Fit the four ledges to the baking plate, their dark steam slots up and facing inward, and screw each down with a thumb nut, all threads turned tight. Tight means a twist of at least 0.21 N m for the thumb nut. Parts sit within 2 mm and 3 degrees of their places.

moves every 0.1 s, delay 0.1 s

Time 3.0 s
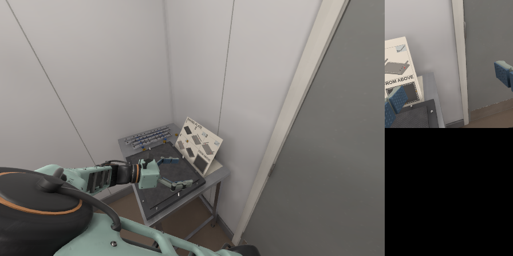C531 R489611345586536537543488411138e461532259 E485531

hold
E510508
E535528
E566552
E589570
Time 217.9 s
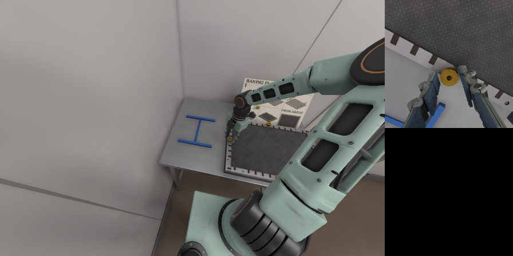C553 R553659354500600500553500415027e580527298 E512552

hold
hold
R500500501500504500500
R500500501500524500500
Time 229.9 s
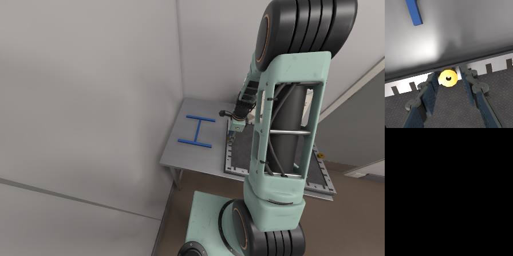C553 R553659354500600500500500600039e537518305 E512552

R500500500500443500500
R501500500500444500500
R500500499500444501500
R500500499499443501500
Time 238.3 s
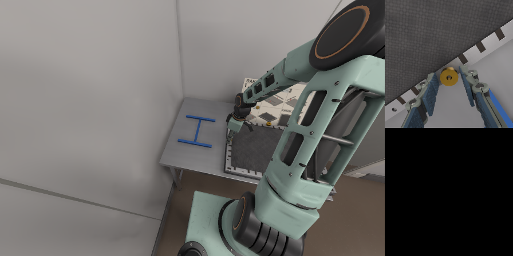C553 R553659355500600500446500416037e559519301 E512552

hold
hold
hold
hold
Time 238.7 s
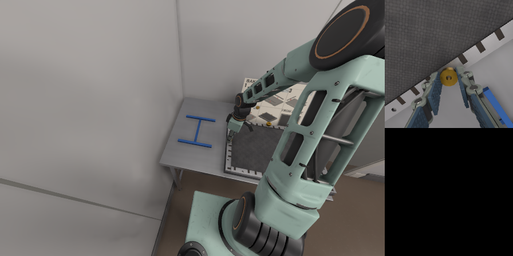C553 R553659354500600500446500416027e559519301 E512552

R500500500500513500500
R500501500500537500500
R500501500500553499500
R500501500500558499500
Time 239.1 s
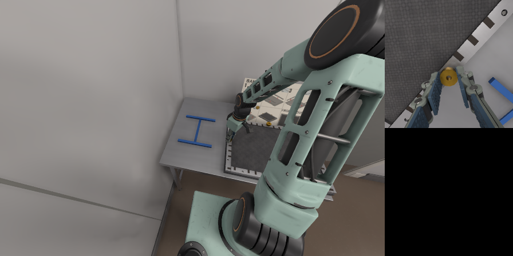C553 R553659355500600500420500440027e557519302 E512552

R500501500500559499500
R500501500500559499500
R500501500500560499500
R500501500499558499500
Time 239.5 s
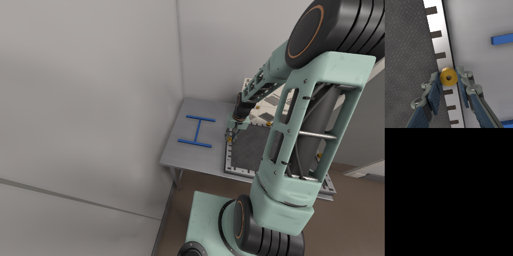C553 R553659355500600500403499524027e548518303 E512552

R500501500499558499500
R500501500500559499500
R500501500500558499500
R500501500500558499500
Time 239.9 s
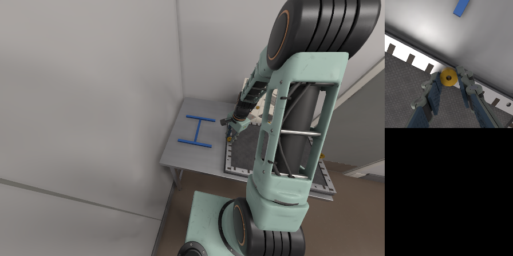C553 R553659354499600500468500595027e538518305 E512552

R500501500499558499500
R500501500499558499500
R500501500499559499500
R500500500500559499500
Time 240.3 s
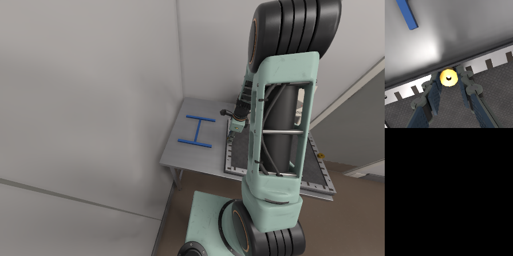C553 R553660354499600500541500591027e532519306 E512552

R500500500500556499500
R500500500500550499500
R500500500500544500500
R500501500500537500500
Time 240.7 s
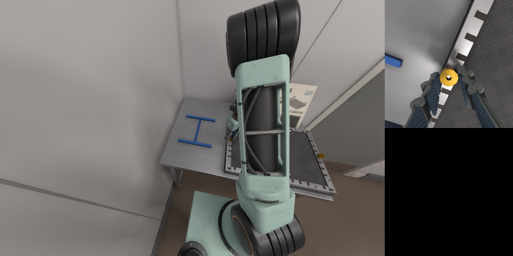C553 R553659354500600500593500536029e523522307 E512552

R500501500500534499500
R500500500500533499500
R500500500500532500500
R500500500500532500500
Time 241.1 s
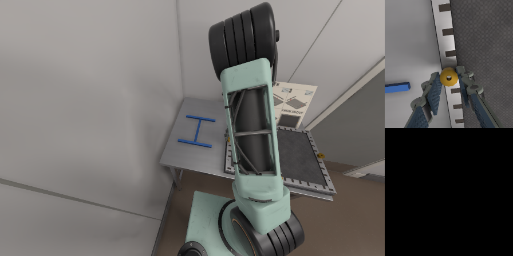C553 R553660354500600500599500486029e517524308 E512552

R500500500500526500500
hold
R500500500500504500500
hold
